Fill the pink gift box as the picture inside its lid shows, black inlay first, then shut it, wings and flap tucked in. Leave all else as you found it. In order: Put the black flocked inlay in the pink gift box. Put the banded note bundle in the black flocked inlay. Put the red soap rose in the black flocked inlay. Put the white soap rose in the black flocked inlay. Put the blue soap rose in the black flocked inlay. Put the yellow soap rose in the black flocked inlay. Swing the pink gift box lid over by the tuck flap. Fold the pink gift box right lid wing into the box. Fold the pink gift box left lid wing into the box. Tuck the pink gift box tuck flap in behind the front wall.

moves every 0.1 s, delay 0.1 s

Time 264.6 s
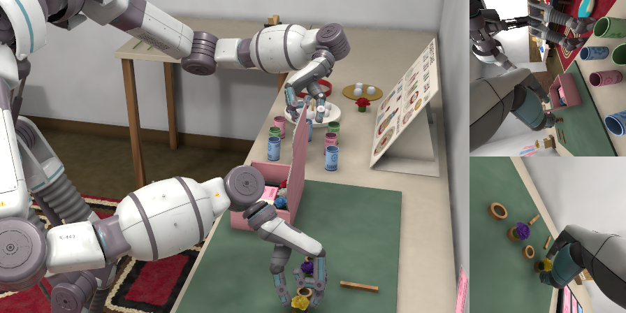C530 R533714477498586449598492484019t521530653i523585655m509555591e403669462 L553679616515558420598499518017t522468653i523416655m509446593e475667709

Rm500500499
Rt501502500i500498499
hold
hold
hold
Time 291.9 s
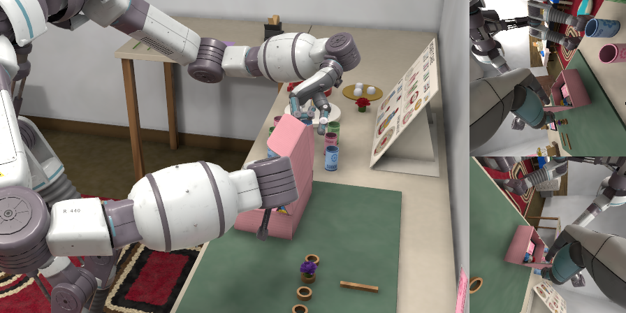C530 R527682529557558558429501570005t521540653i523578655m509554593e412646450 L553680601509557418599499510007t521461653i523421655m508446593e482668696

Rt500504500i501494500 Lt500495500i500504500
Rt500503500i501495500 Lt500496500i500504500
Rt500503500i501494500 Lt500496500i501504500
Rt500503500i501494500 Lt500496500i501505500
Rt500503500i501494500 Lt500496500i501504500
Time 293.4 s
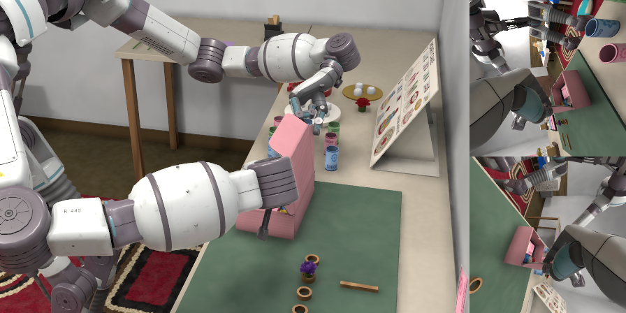C530 R527682529557558558429500570000t521549652i525566654m509554583e412646450 L553680600509557418599499510000t521449652i525432654m509446584e482668696

Lm500500496
hold
Rm500501498 Lm500499497
R499500500500501500500 L500499500500499500500
R497500501500505500500 L498500501500495500500
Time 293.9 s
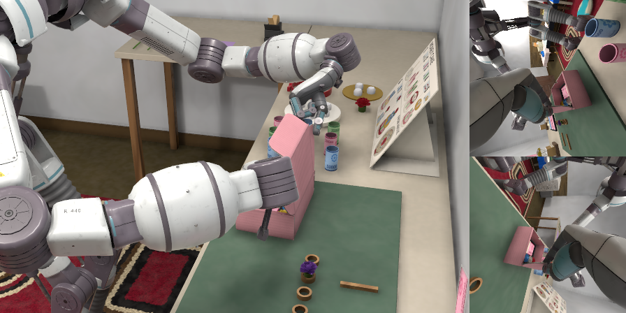C530 R527682529557558558429500570000t521549652i525566654m509555579e412646450 L553680600509557418599500510000t521449652i525432654m509445580e482668696

R495500502500511499500 L495500501500489500500e485506517
R493501504500515499500 L492500501500485500500
R492500505500517500500 L490499501500483499500
R492500506500518500500 L490500501500481499500
R492501506500519499500e474491489 L490501500500481500500
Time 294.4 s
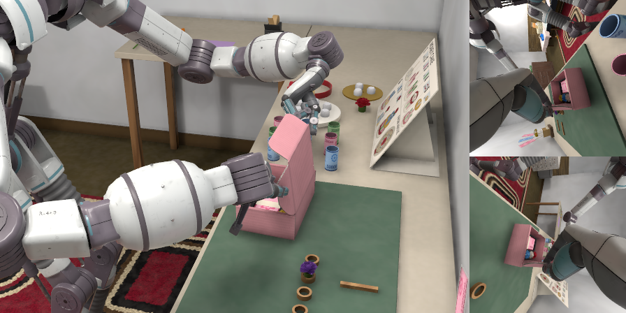C530 R525682531570558540450501586000t521549652i525566654m509555579e400645445 L550680601531557424593499537000t521450652i525432654m509445580e470673706

R491502508500519499500e477489489 L489502499499481500500
R491501509500519500500e481488490 L488501498499481500500
R491502511500519500500t506531486m500501500e486489492 L487501497500481500500
R492501511500518499500e490489493 L487500496500482500500
R493501512501517500500 L488501495499483500500
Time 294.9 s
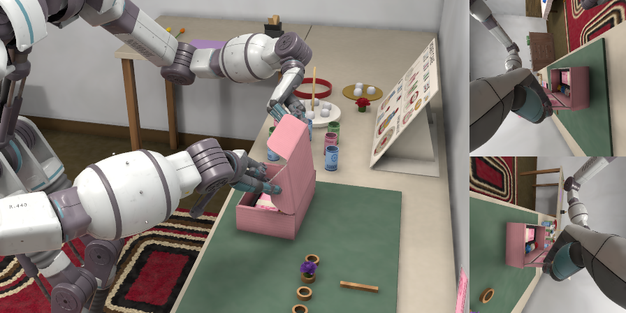C530 R521683535580558514482502598000t521549652i525566654m509555579e392639441 L545681600554557438576500566000t521450652i525432654m509445580e455678715

R494500512501515500500 L490501494499484499500
R495500513500515500500e494523510 L490500493500485499500
R496501514500516500500e493540518 L490501492500484500500
R498501515500517499500 L489501490500483500500
R500501517500518499500 L489501486500483499500
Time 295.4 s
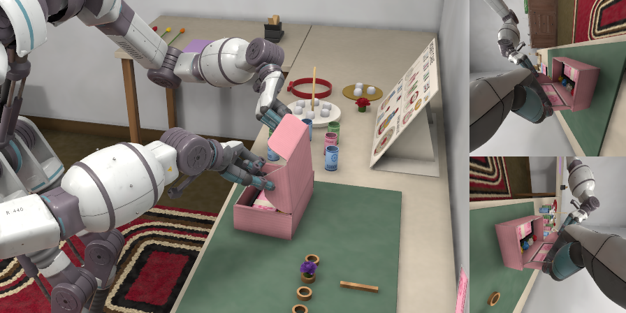C530 R519684541581557491510501599000t522549652i525565654m509556579e389652447 L540681597570557457552500585000t522450652i525433654m509445580e445683717

R502502518499519498500 L490501484500483498500
R501504519499518496500 L489504483499483496500
R497508518498515493500 L487508487497486493500
R489515514496508489500 L484514495496493490500
R483521509495503487500 L482520502496498487500
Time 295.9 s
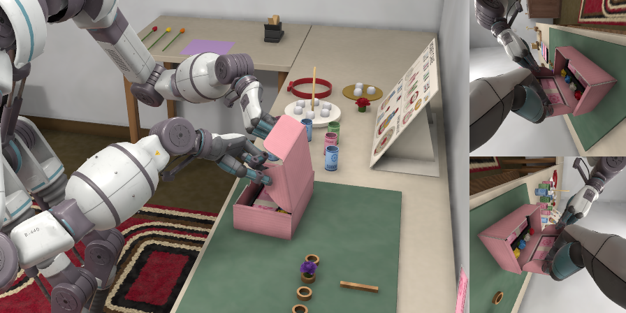C530 R518686548582548468536501593000t523549652i525566655m509556579e384679466 L534684591584547473530501595000t523449652i525432654m509445580e429694709

R482525507494501486500 L483524506496500485500
R485527505494500486500 L486526506496501485500
R488529502495499488500 L489527506497501487500
R489530500496498490500 L492528506497502490500t502471487i506531484m500499499
R491528498496498492500 L495526506498503491500
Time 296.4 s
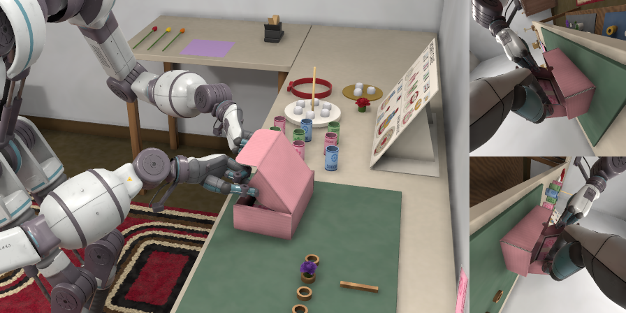C530 R511697550591523466535500594000t523550652i525566655m509556579e361689478 L527695594593522470531501595000t523449652i525432654m509445579e413690721

R494524499497498494500 L497521506499502493500
R498514500 L499511504
R499507500
L500501499
R500504500
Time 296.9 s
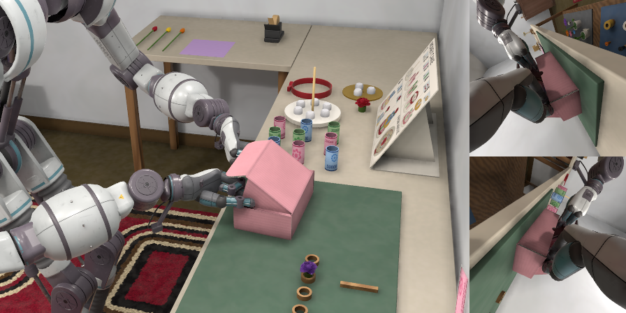C530 R509702550593516467533501594000t522550652i525566655m509556579e355691483 L526700596593516468533500594000t523449652i525432654m509444579e415685727

hold
Rt504529487
hold
hold
R500500500500500500500
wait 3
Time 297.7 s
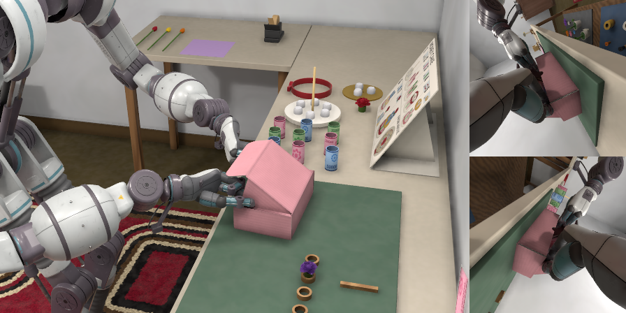C530 R509702550593516468533501595000t522550652i525566655m509556579e354691483 L527700596593516468533500594000t523449652i525432654m509444579e415685727

R500500500500500500500
Lt501471487
hold
hold
Rt503524490i505474488
Rt501509497i502490496
Rt500499500i500501500
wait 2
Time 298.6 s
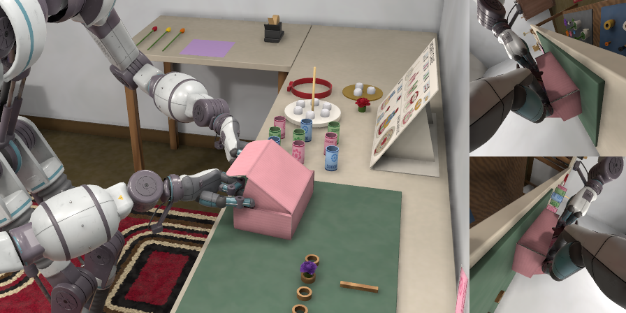C530 R509702550593515468533501595000t522548652i525567655m509556579e354691483 L526700596593516468533500594000t523449652i525432654m509444579e415685727

Rt500500499i500500499
Rt500498500i500502500
Rt500493500i499508500m500500502
Rt500490501i499510500m500501505
Rt500493501i499507500m500499505
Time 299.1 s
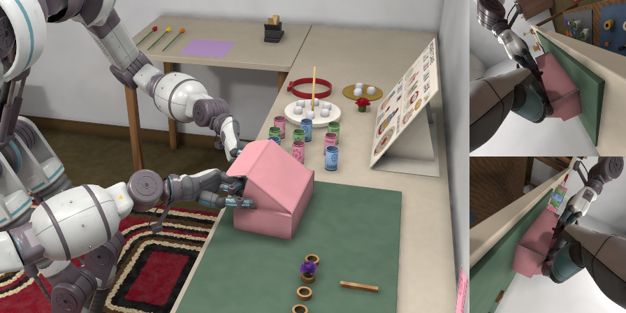C530 R509702550593515468533501595004t522541652i524575655m509556581e354691483 L527700596593516468533500594000t523449652i525432654m509444579e415685727

Rm500499509
Rm500500505
Rm500501504
Rm500500503
hold
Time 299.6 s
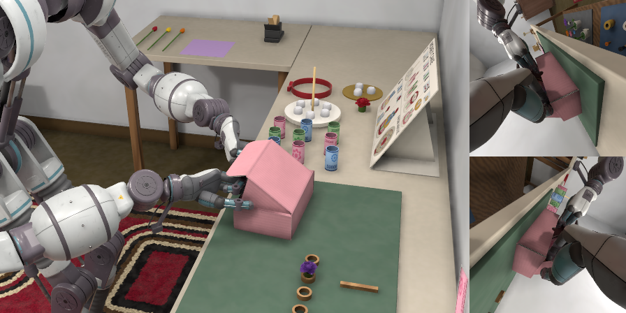C530 R509702550593515468533501595008t522538653i524578655m509555590e354691483 L527700596593516468533500594000t523449652i525432654m509444579e415685727

hold
R488503505500501502500t499496500i499504500m500500502
R475504508501501503500t499493500i499508500
R468501502502500505500t500490500i499510500
R469497491502498508500t500492500i499508500
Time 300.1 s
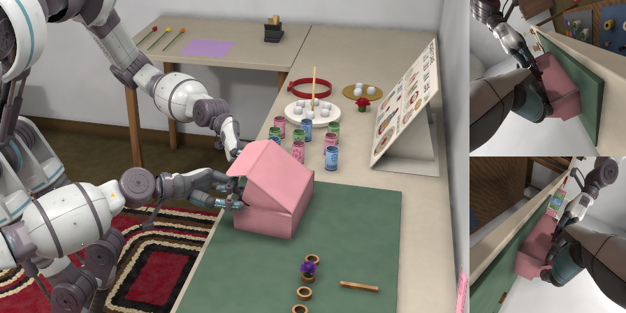C530 R500703551592520467533501594019t521531653i523585655m509555593e347689482 L527700596593516468533500594000t523449652i525432654m509444579e416685727

R476494479504497512500
R484491472505496516500
R493487474504494517500e528440437
R500483482503492517500e533445449
R505481491502491517500e537454461
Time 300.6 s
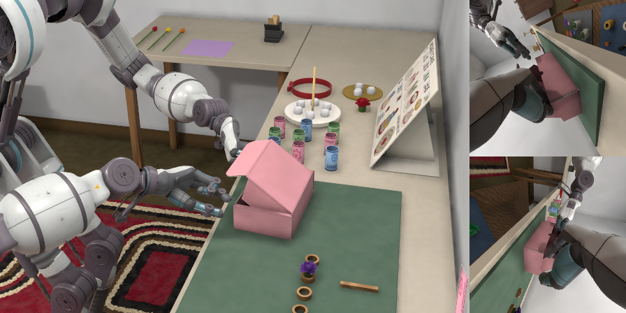C530 R492698541586546478524502597025t521526653i522590655m509555593e355663453 L526700596593516468533500595000t523449652i525432654m509444579e415685727

R509479496501490516500e539462471
R511478497501489516500e538470479
R511478497502489516500e535478486
R512478499502489515500e536482490
R512477500502489515500e538484493
